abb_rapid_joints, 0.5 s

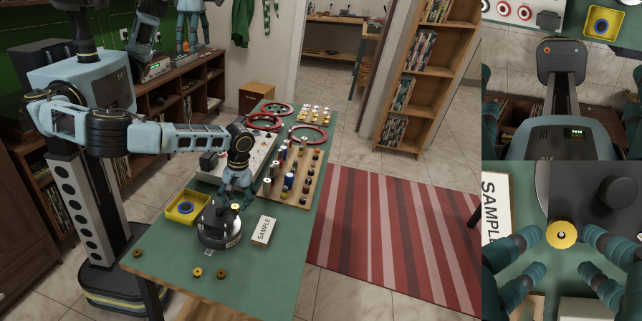R joints 97 28 -110 66 -78 78 39, 585 -189 104, 0 -1 -100, -100 6 0, 30, tips 19 -23 131, 19 23 131, -19 22 131, -19 -22 131. L joints 154 -6 -128 47 -18 111 -46, 412 0 510, 0 0 -100, 0 -100 0, 112, tips 19 66 131, 19 -66 131, -19 -66 131, -19 66 131. Torso joints 675. Base. Camera 702 -811 680, -14 82 -56, 98 19 3
T_ROB_R: MoveAbsJ [96.9,27.7,-109.5,66.0,-78.0,77.9,39.4], vmax, fine, tool0;
T_ROB_R: g_MoveTo 29.9;
T_ROB_R: Set_thumb [18.5,-23.2,130.6];
T_ROB_R: Set_index [18.6,23.0,130.5];
T_ROB_R: Set_middle [-18.6,22.5,131.0];
T_ROB_R: Set_ring [-18.6,-22.3,130.8];
T_ROB_L: MoveAbsJ [153.9,-6.0,-127.5,47.1,-18.4,110.8,-46.0], vmax, fine, tool0;
T_ROB_L: g_MoveTo 111.7;
T_ROB_L: Set_thumb [18.6,66.1,131.0];
T_ROB_L: Set_index [18.6,-66.1,131.0];
T_ROB_L: Set_middle [-18.6,-66.1,131.0];
T_ROB_L: Set_ring [-18.6,66.1,131.0];
Set_torso [675.3];
Set_base [0.0,0.0,0.0];

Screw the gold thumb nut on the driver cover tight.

T_ROB_R: MoveAbsJ [97.4,32.4,-108.9,73.4,-80.1,77.5,-16.6], vmax, fine, tool0;
T_ROB_R: g_MoveTo 18.6;
T_ROB_R: Set_thumb [18.5,-17.8,130.6];
T_ROB_R: Set_index [18.6,17.8,130.5];
T_ROB_R: Set_middle [-18.6,16.1,131.0];
T_ROB_R: Set_ring [-18.6,-15.9,130.8];
T_ROB_L: MoveAbsJ [153.9,-6.0,-127.5,47.2,-18.4,110.8,-46.0], vmax, fine, tool0;
